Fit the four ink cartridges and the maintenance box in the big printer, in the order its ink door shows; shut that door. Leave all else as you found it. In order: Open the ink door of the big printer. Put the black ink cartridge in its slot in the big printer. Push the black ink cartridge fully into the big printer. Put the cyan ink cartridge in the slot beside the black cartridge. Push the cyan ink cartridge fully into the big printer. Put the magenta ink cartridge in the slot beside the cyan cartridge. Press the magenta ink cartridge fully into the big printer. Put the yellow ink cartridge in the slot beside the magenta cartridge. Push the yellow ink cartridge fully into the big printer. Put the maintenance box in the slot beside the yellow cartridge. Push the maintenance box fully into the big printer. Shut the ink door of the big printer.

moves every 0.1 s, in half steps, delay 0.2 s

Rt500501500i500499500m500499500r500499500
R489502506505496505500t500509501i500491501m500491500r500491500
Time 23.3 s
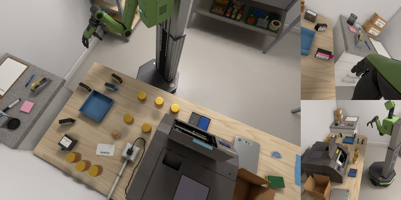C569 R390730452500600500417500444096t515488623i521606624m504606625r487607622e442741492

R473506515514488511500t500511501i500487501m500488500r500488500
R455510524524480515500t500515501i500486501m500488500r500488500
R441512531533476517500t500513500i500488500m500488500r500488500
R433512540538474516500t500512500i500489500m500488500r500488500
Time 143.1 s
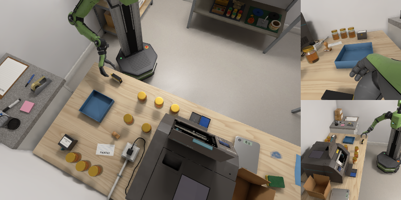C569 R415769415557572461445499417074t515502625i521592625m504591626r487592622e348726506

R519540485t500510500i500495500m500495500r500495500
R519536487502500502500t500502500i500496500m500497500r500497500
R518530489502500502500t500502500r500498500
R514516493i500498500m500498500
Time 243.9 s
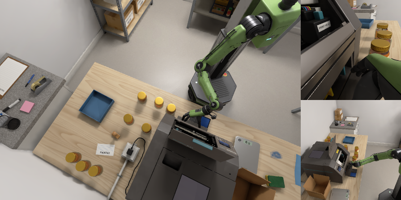C569 R567774315485582445406505534096t515487623i522606624m504606625r487607622e582736406

R510466520501504504500
R504486509502502502500
hold
R500500500
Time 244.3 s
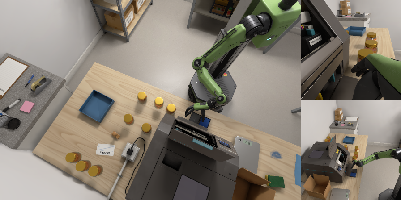C569 R570766321479582446407500537096t515487623i521606624m504606625r487607622e580734407

hold
Rt505503501i500503499m500501500
Rt534524502i501513494m500508499r500503499
Rt557555489i503522488m500522495r499512495
Rt553581469i505532477m501535486r497521490
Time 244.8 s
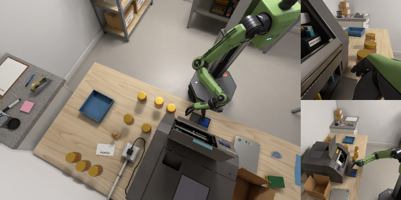C569 R570766321479582447407500537096t518489624i521607624m504607625r487607622e580735407

Rt515589454i504524481m501532484r496526485
Rt485566461i502514487r496525482
Ri501504495m500510491
Rt489509496i499498502m500504496
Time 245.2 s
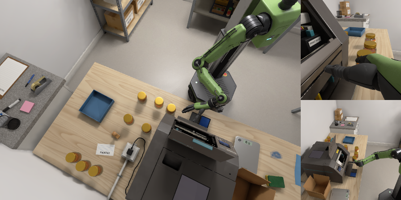C569 R570766321479582447407500537045t577581587i526639603m504644611r484632609e580735407

Rt496495505i494477518m499480512r500496503
Rt494480512i490444528m499428516r502451521
Rt483467511i493421521m501404487r506409502
Rt472457502i497432506m503424458r507409463
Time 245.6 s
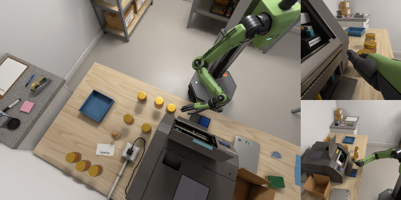C569 R570766321479582447407500537026t559599578i524635606m504645609r482642601e580735407

Rt470461494m503464454r505447451
Rt480477494
Rt491490496i500495499
Rt497497498r500500494
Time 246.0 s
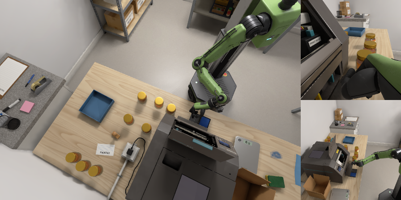C569 R570766321479582447407500537000t528551585i517551625m506545579r490540575e580735407

R515494505498496500500t498497498m500500499
R544482513496488499500r500501496
R563476521495484497500
R568482526493488493500
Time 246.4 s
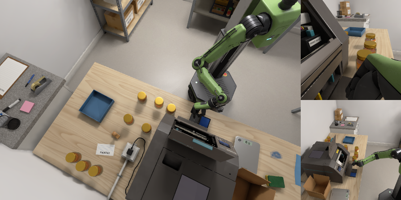C569 R572765322480582446407500536000t522545581i517548625m506543575r490540568e580735407

R544512517498504489500
R495554497509526485500
R467580483515538485500
R468586486517540485500
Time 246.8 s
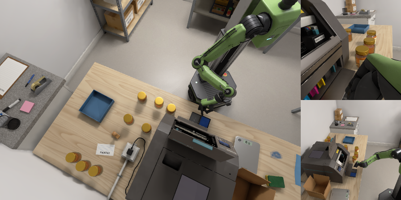C569 R583764326486581443406507533000t521544580i517548625m506544574r490541566e584739408

R481574492511534486500
R489558492500530488500
R492544488493526493500
R494534487491522494500
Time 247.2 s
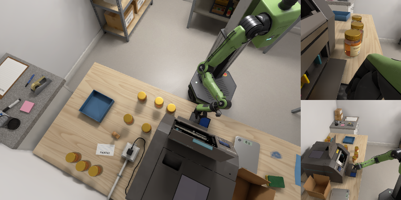C569 R577782324482588456420513558000t521544580i517548625m506544574r490541566e594743401

R496524487491518496500
R496512489490514498500
R496504489490512498500
R496502491492512498500
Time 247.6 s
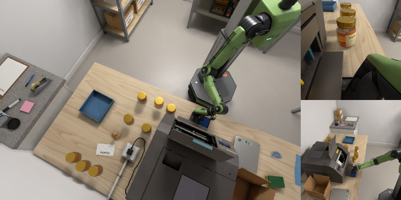C569 R576789321479586453430520569000t521544580i517548625m506544574r490541566e597744398

R498500491492512498500
R498500489492512498500i500499500
R496494489490508500500
R494486491487502504500
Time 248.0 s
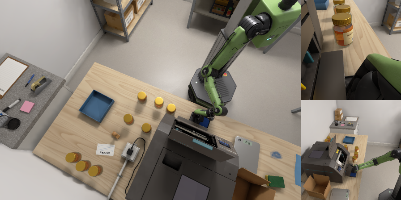C569 R575789319475583451436525573000t521544580i517549625m506544574r490541566e598744396

R493478493487492506500
R495474493488486508500
R494470491490480508500
R493466486492476509500i500499500
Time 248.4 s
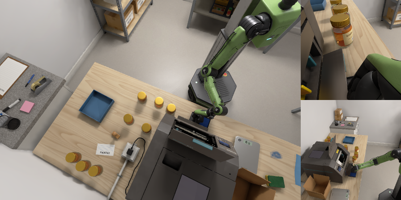C569 R574786317474578443436530571000t521544580i517548625m506544574r490541566e595743399

R488464477490480508500
R482462466487488506500
R481466462483496503500
R486478469480502500500
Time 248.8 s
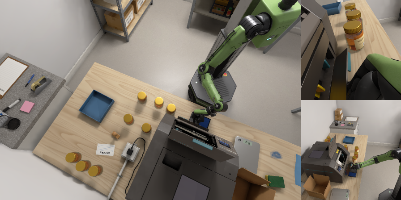C569 R573779314478573435426530560000t521544580i517548624m506544574r490541566e591742401

R490490480480504498500
R491494486486502497500
R494498489492504498500
R494498487496506497500
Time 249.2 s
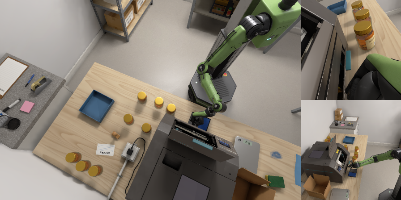C569 R569774306478562425425539554000t521544580i517547624m506544574r490541566e589739400

R493498482499506496500
R492498478499506496500
R492500480
R490500480i500499500
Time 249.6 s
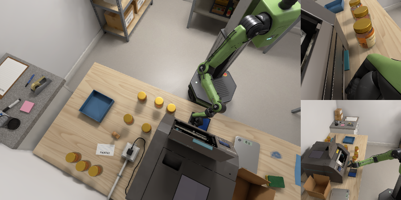C569 R569773305476562425429541557000t521544580i517548625m506544574r490541566e591739398

hold
R487502481
hold
R495500493500496502500
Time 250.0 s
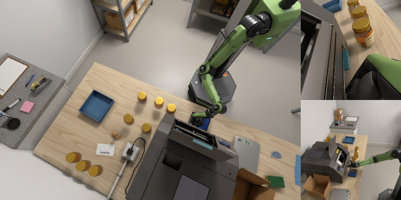C569 R569773305475562425430542558000t521544580i517549625m506544574r490541566e591739397

R508498512499492504500
R528494532499492504500
R552482549
R565474552500498498500
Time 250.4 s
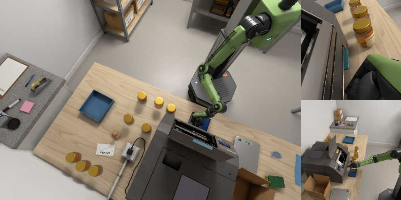C569 R572773307477561424427541555000t521544580i517547624m506544574r490541566e589740401

R566476546501498496500
R558480538501498496500
R549482532501498496500
R534488523503498496500
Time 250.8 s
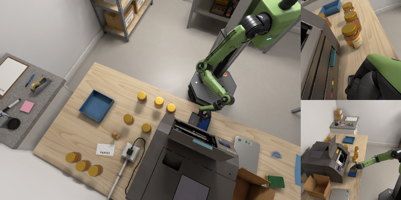C569 R583768317479561424427542554000t521544580i517547624m506544574r490541566e588742405

R516494509
hold
hold
R500500500
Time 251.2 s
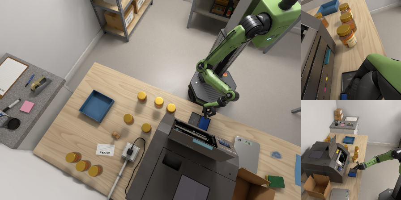C569 R589766320481563424427543553000t521544580i517547624m506544574r490541566e590743407

Rt500500502i499504501
Rt499500514i498518504m500501511r500499505
Rt497484537i498538505m499509532r499501525
Rt495456541i502550501m498538547r498527550
Rt495446527i503539498m498559538r497554550
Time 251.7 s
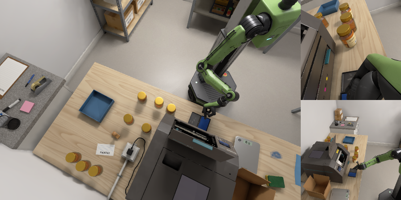C569 R589766320481563424427543553000t521544589i516555626m506543581r490540569e590743407

Rt497461508i504524496m499552518r498563528
Rt499481498i503511497m500529502r500537506
Rm500510499r500518498
Rr500507498
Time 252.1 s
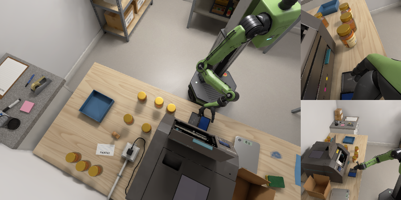C569 R589766320481563424427543553089t515494625i519600626m504596627r487588624e590743407

hold
hold
Rr500501500
hold
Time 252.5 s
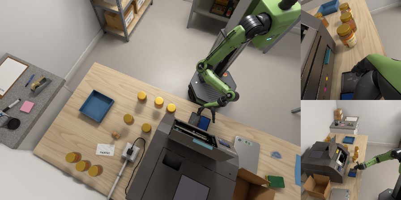C569 R589766320481563424427543553096t515488623i521606624m504606626r487606622e590743407

hold
hold
hold
hold
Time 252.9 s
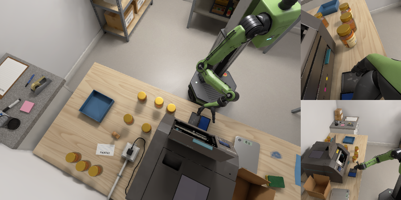C569 R589766320481563424427543553096t515488623i521606624m504606626r487607622e590743407

hold
hold
hold
hold
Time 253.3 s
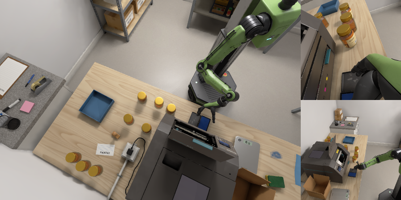C569 R589766320481563424427543553096t515488623i521606624m504606626r487607622e590743407

done
